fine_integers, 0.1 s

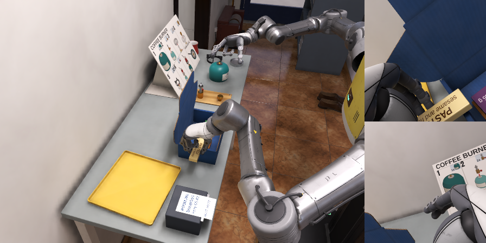R 573 -303 260, 18 85 -50, 98 -21 0, 104, tips 9 -10 133, 26 112 135, 6 113 135, -11 43 71. L 611 132 115, 1 0 -100, -100 8 -1, 25, tips 15 -29 134, 26 -70 136, 7 -70 136, -11 -46 60. Base. Camera 480 854 875, 19 -74 -65, -97 -24 0
57288,-30269,25983,-17732,-14306,-10256,10370,874,-1014,13300,2588,11227,13492,648,11277,13531,-1097,4315,7141,61051,13198,11469,-21300,23074,-98,2517,1492,-2856,13434,2565,-6994,13557,686,-6991,13563,-1093,-4630,5992,0,0,0

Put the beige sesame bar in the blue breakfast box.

57332,-30349,25934,-17732,-14301,-10255,10370,877,-993,13308,2590,11224,13492,655,11266,13535,-1087,4308,7193,60622,7997,11352,-21493,22922,9,1051,1495,-4351,13097,2471,-6312,13353,650,-6316,13291,-1091,-4618,6023,12,-15,1
